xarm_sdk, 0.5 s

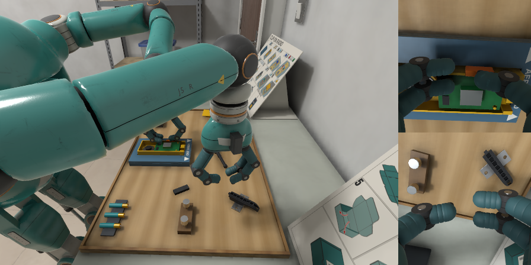R 586 -203 117, 0 0 -100, 95 31 0, 15, tips 0 -17 129, 12 16 130, -12 16 130. L 420 46 40, 0 0 -100, 100 0 0, 18, tips 0 18 128, 12 -17 131, -12 -17 131. Base. Camera 553 -517 430, -4 84 -54, 100 4 -2
right.set_servo_cartesian([586.0, -203.1, 116.6, 180.0, -0.2, 108.2])
right.set_gripper_position(104)
right.move_thumb(0.0, -16.8, 129.1)
right.move_index(11.5, 15.8, 130.4)
right.move_middle(-11.5, 15.6, 130.3)
left.set_servo_cartesian([419.8, 45.6, 39.9, 179.9, -0.2, 90.1])
left.set_gripper_position(122)
left.move_thumb(0.0, 17.9, 128.5)
left.move_index(11.5, -17.3, 130.7)
left.move_middle(-11.5, -17.1, 130.9)
base.move(0.0, 0.0, 0.0)

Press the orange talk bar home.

right.set_servo_cartesian([586.1, -203.1, 116.3, 180.0, -0.3, 108.3])
right.set_gripper_position(99)
right.move_thumb(0.0, -16.6, 128.7)
right.move_index(11.5, 15.3, 130.2)
right.move_middle(-11.5, 15.2, 130.0)
left.set_servo_cartesian([419.1, 45.7, 19.3, 180.0, -0.3, 90.1])
left.set_gripper_position(132)
left.move_thumb(0.0, 19.2, 131.3)
left.move_index(11.5, -17.4, 130.6)
left.move_middle(-11.5, -17.3, 130.8)
